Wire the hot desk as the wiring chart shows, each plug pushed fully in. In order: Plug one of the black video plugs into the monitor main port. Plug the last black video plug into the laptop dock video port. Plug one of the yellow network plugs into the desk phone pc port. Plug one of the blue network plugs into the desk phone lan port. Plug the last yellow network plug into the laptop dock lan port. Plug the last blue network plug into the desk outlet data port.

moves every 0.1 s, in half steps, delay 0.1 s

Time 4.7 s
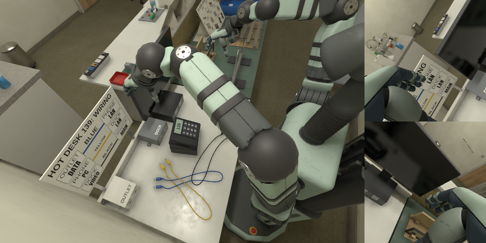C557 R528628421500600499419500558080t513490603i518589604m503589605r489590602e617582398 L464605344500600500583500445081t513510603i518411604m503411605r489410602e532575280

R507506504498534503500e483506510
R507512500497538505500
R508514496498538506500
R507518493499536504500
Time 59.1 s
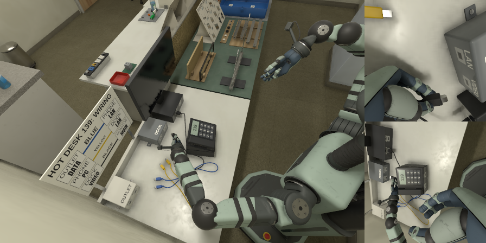C557 R570625379413509452503599514026t513526604i518565605m504565605r492528556e675623389 L471721368489511599504401512003t505463603i518449608m506445606r492472556e507666265

hold
hold
hold
hold
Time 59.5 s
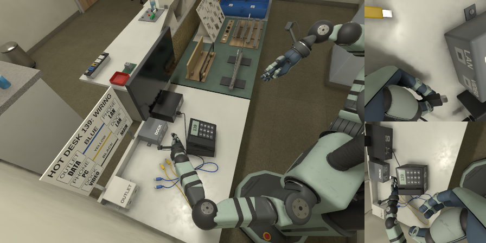C557 R570625379413509452503599514026t513526604i518565605m504565605r492528556e675623389 L471721368489511599504401512003t504463603i518450608m506445606r492472556e507666265

hold
hold
hold
hold
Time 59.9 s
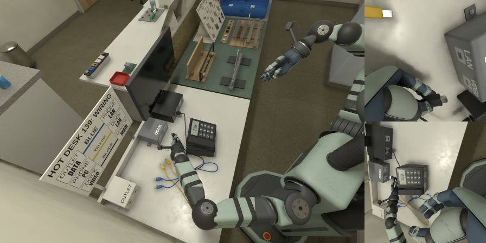C557 R570625379413509452503599514026t513526604i518565605m504565605r492528556e675623389 L471721368489511599504401512003t504463603i518450607m507445606r492472556e507666265

hold
hold
L504498498 B501501500
L509498497 B503502500
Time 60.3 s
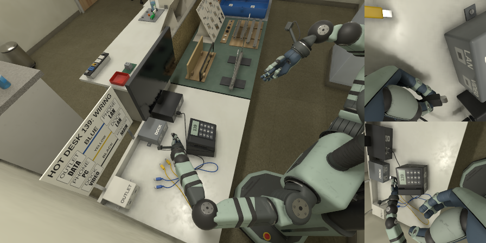C557 R570625379413509452503599514026t513526604i518565605m504565605r492528556e675623389 L471721368489511599504401512003t504463603i518450607m507445606r492472556e507666265

L516498494 B506503500
L519500493 B509504500
L523500491 B511506500
L526500491 B512506500
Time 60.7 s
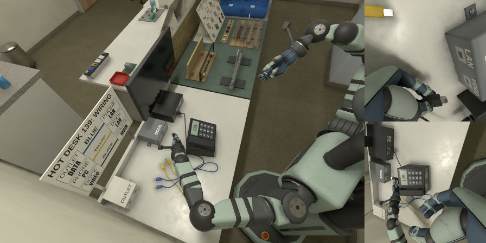C557 R567625380413509452503599514026t513526604i518565605m504565605r492528556e673623390 L471721368489511599505401512003t504463602i518450607m507445606r492472556e505666264

L527498489 B512506500
L526496491 B512506500
L523496491 B510506500
L519498493 B508504500
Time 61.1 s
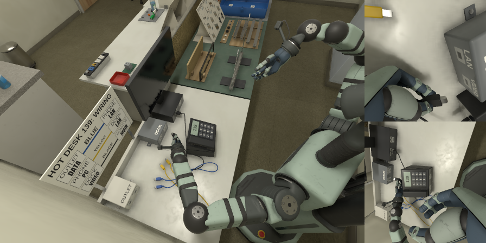C557 R562625382413509452503599514026t513526604i518565605m504565605r492528556e668623392 L471721368489511599505401512003t504463602i518450607m507445606r492472556e500666263

L515498496 B505503500
hold
hold
hold
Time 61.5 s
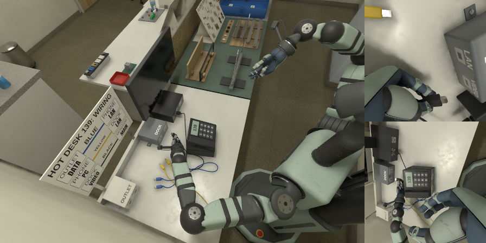C557 R559625382413509452503599514026t513526604i518565605m504565605r492528556e665623393 L471721368489511599504401512003t504463602i518450607m507445606r492472556e498667262

hold
hold
hold
hold
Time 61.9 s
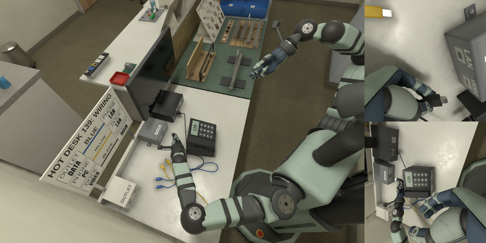C557 R559625382413509452503599514026t513526604i518565605m504565605r492528556e665623393 L471721368489511599504401512003t504463602i518450607m507445606r492472556e498667262

hold
L494504513501498484500
L487512527501494469500
L485516533501494462500
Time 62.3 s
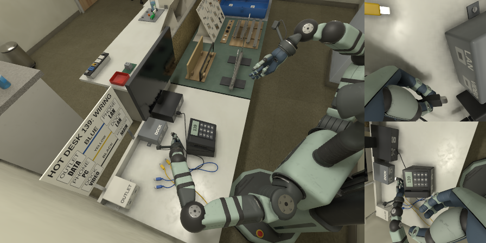C557 R559625382413509452503599514026t513526604i518565605m504565605r492528556e665623393 L470722370489511599496401511003t504463602i518450607m507445606r492472556e498667264

L483516532500494461500
L482512531501494462500
L482512531502494465500
L480510525502496472500
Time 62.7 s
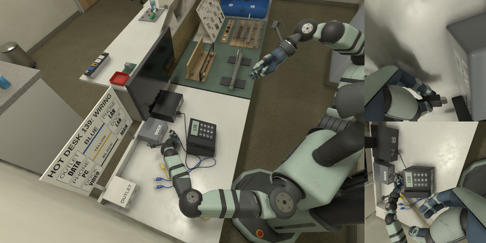C557 R559625382413509452503599514026t513526604i518565605m504565605r492528556e665623393 L466725377488514598468406510002t503463602i518450607m507445606r492472556e496669274

L482506519501496481500
L491502510
L498498503
hold
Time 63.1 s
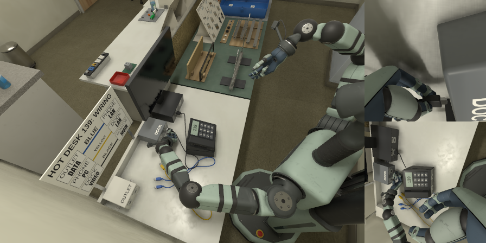C557 R559625382413509452503599514026t513526604i518565605m504565605r492528556e665623393 L462727381488515598457410508002t503463602i518451607m507445606r492472556e496672281

hold
Lt515475487i500497500
Lt517475488i501493501
hold
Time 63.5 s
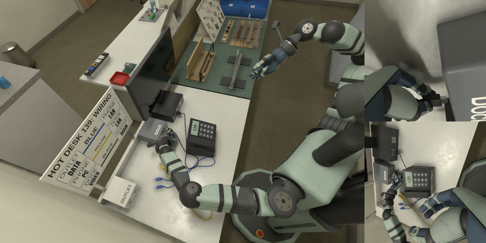C557 R559625382413509452503599514026t513526604i518565605m504565605r492528556e665623393 L462727381488515598457410508004t506462603i518447608m507445606r492472556e496672281

Lt511477487i500502499
Lt505480489m498517492
Lt500483490i500506499m499515493
Lt495485492i500506499m500512495
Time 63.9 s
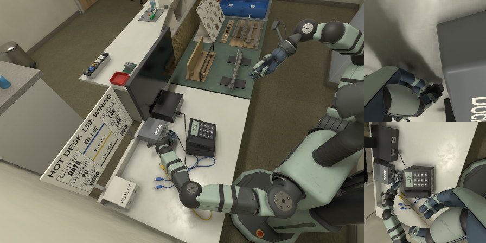C557 R559625382413509452503599514026t513526604i518565605m504565605r492528556e665623393 L462727381488515598457410508003t520458602i519438608m505447605r492473556e496672281

hold
hold
hold
Li499506499
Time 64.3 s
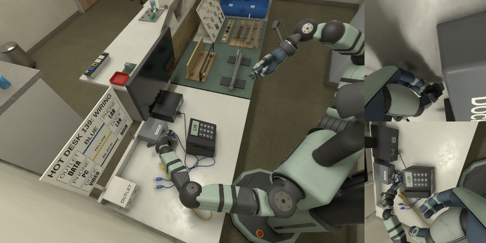C557 R559625382413509452503599514026t513526604i518565605m504565605r492528556e665623393 L462727381488515598457410508003t519458602i519437608m506446606r492473556e496672281

Lt494485492i499509498
Lt492485491
Lt491484491
Lt490484491i500507499m499514494
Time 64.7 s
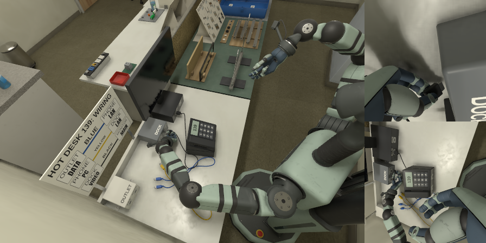C557 R559625382413509452503599514026t513526604i518565605m504565605r492528556e665623393 L462727381488515598457410508004t518458602i518438607m506445606r492473556e496672281

Lt491483490
Lm499516493
hold
hold
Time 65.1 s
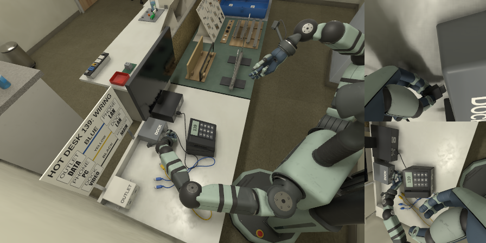C557 R559625382413509452503599514026t513526604i518565605m504565605r492528556e665623393 L462727381488515598457410508005t513458602i519440607m507442607r492472556e496672281

hold
hold
hold
hold
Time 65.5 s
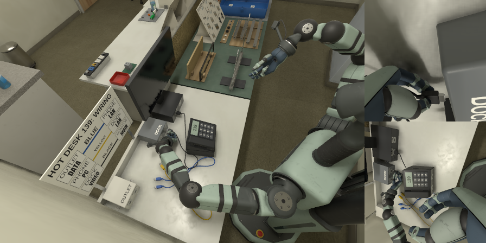C557 R559625382413509452503599514026t513526604i518565605m504565605r492528556e665623393 L462727381488515598457410508002t505457600i519443607m509441607r492472556e496672281

Lt513484492
Lt514482491
Lt513481490
Li499504499
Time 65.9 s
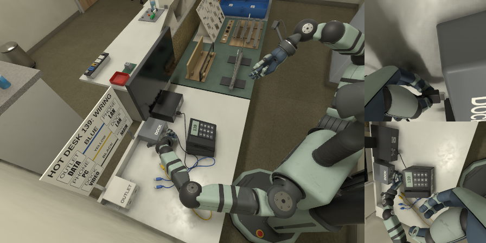C557 R559625382413509452503599514026t513526604i518565605m504565605r492528556e665623393 L462727381488515598457410508004t509458601i519442607m510441608r492472556e496672281

Li499506499
Lt506481489i499508499
hold
hold
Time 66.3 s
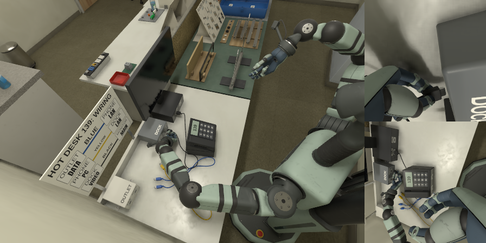C557 R559625382413509452503599514026t513526604i518565605m504565605r492528556e665623393 L462727381488515598457410508004t513458602i519440608m509441608r492472556e496672281

L503496499496500507500
L504494501491498513500
L508490503488496521500
L509492501486496524500
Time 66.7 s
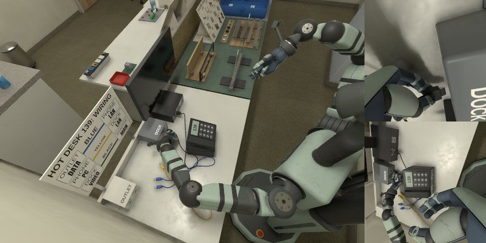C557 R559625382413509452503599514026t513526604i518565605m504565605r492528556e665623393 L463726381486518597463408512005t513458602i519440608m509441608r492472556e496670282

L506492502485496526500
L506492502484496528500
L506490502484494528500
L506490502485494526500
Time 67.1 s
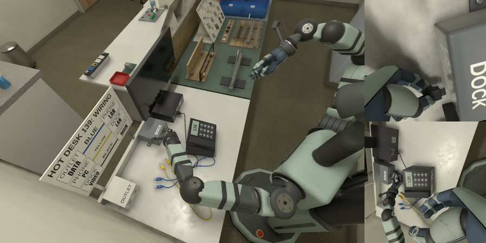C557 R559625382413509452503599514026t513526604i518565605m504565605r492528556e665623393 L463725381478526594481404522005t513458602i519440608m509441608r492472556e497664284

L506492502488496521500
L504494501493498514500
hold
hold
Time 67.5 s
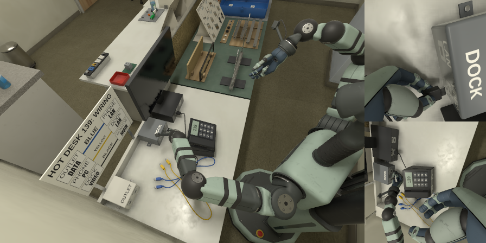C557 R559625382413509452503599514026t513526604i518565605m504565605r492528556e665623393 L464724382472529591494404529005t513458602i519440608m509441608r492472556e499660287

hold
hold
L499498502498500506500
L496498502498500511500
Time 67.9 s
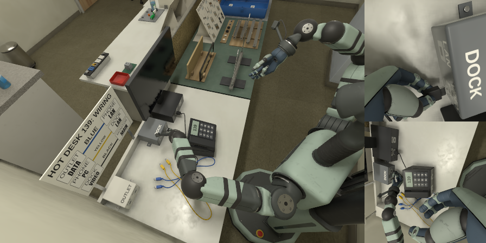C557 R559625382413509452503599514026t513526604i518565605m504565605r492528556e665623393 L464724382472529591494404529005t513458602i519440608m509441608r492472556e499660287

L495498504
L492498504
L493500503
L494498501
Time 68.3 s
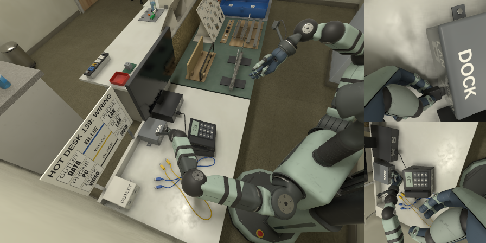C557 R559625382413509452503599514026t513526604i518565605m504565605r492528556e665623393 L462724383471529591498405530005t514458602i519440608m509441607r492472556e499659289

L496498502501500503500
hold
hold
hold
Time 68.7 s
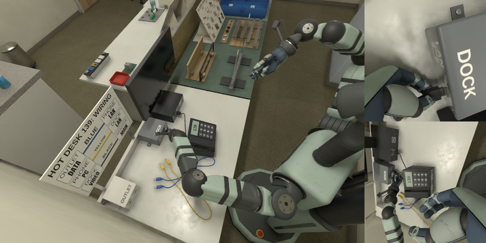C557 R559625382413509452503599514026t513526604i518565605m504565605r492528556e665623393 L462724383471529591499405530004t513458602i519440608m509441607r492472556e499660289

hold
hold
L493496503497500493500
L492494504496498488500
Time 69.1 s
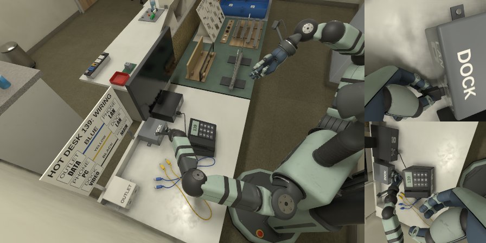C557 R559625382413509452503599514026t513526604i518565605m504565605r492528556e665623393 L462724383471530591498405531004t513458602i519440608m509441607r492472556e499660289

L497494505499492497500
L501500506504488508500
L501502503505496513500
L497502498505508513500
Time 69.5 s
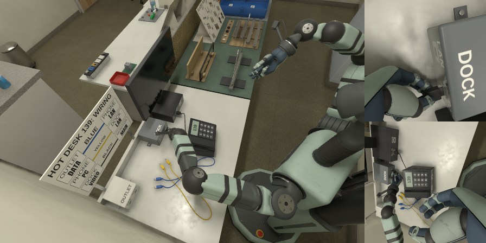C557 R559625382413509452503599514026t513526604i518565605m504565605r492528556e665623393 L462724383468531589495405531004t513457602i519440608m509441607r492472556e500659291

L493498496502516504500
L492496497499516494500
L494494501497504493500
L498494503499492494500
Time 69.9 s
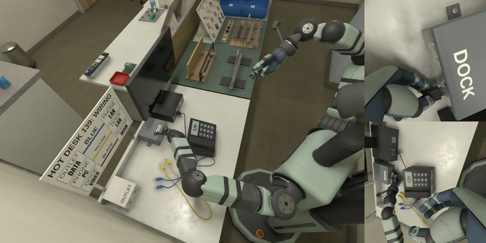C557 R559625382413509452503599514026t513526604i518565605m504565605r492528556e665623393 L462724383476530592499405531004t513458602i519440608m509441607r492472556e499660289

L499496504499490497500
hold
hold
hold
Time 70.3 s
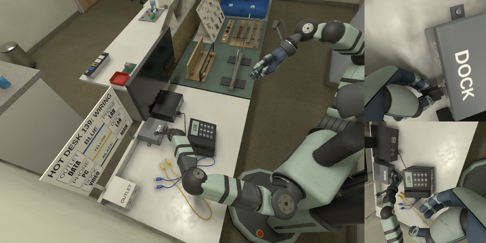C557 R559625382413509452503599514026t513526604i518565605m504565605r492528556e665623393 L462724383472531591496405531004t513457602i519440608m509441607r492472556e499659290

L493498503
L488498504502500504500
L487498505503498507500
L488498507503496507500
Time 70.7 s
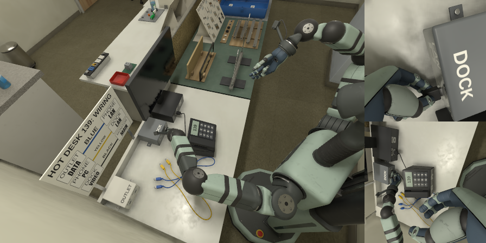C557 R560625382413509452502599514026t513526604i518565605m504565605r492528556e665623393 L461724383472531591497405531004t512457602i519440608m509441607r492472556e499660290

L485500504504502505500
L483500500504510505500
L481494499499512497500
L484490502495506489500
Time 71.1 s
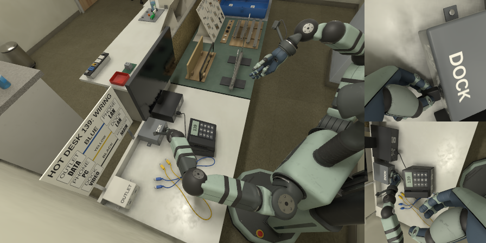C557 R560625382413509452503599514026t513526604i518565605m504565605r492528556e665623393 L460724383475529592500405530004t512457601i519440608m509441607r492472556e499660290

L487488505496496488500
L487488508498486492500
L491490510502482501500
L493496510505484511500
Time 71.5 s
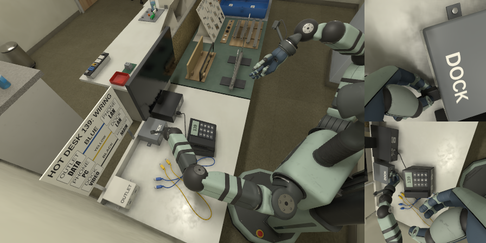C557 R560625382413509452503599514026t513526604i518565605m504565605r492528556e665623393 L460724384475535590491406534004t512456601i519439608m509440608r492472556e500660293

L491500506506494516500
L488502504506504516500
L487498501504508508500
L486496500503508499500
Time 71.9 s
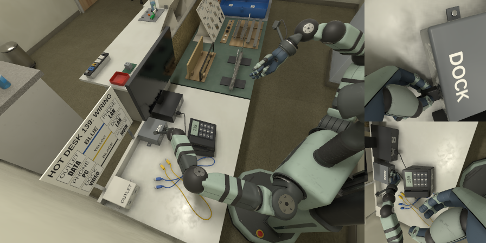C557 R560625382413509452502599514026t513526604i518565605m504565605r492528556e665623393 L460724384471530591498405531004t512456601i519439608m509440607r492472556e500660292

L493496500
L501496498501496503500
L506494499502494504500
L507494497
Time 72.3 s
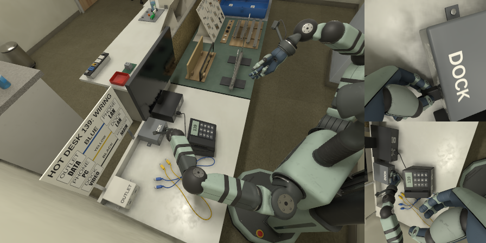C557 R559625383413509452503599514026t513526604i518565605m504565605r492528556e665623393 L460724384472531591498405531004t513457601i519439608m509440607r492472556e499660291

L507494497
L507494497501500503500
hold
hold
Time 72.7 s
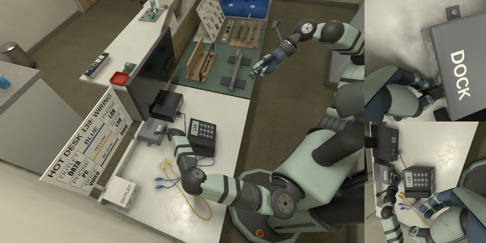C557 R559625382413509452503599514026t513526604i518565605m504565605r492528556e665623393 L461724384471529591499405530005t514457601i520439608m509441607r492472556e499659290

Lt501500500i498496499m500502499
Lt499522503i495493498m501495500
Lt500521503i495493498m501494500
Lt499522503i496493498m500496500
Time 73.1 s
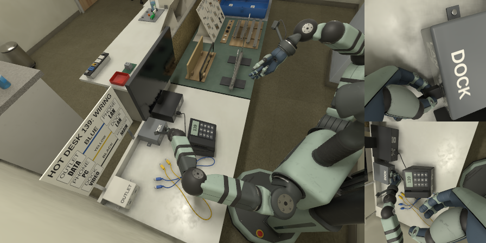C557 R559625382413509452503599514026t513526604i518565605m504565605r492528556e665623393 L461723383471529591499405530018t514466603i518435607m509437607r492472556e499659290

Lt499506501i499500499m498500499
Lt499498500i500502499m497502498
Lt499494499m497502498
Li501501500
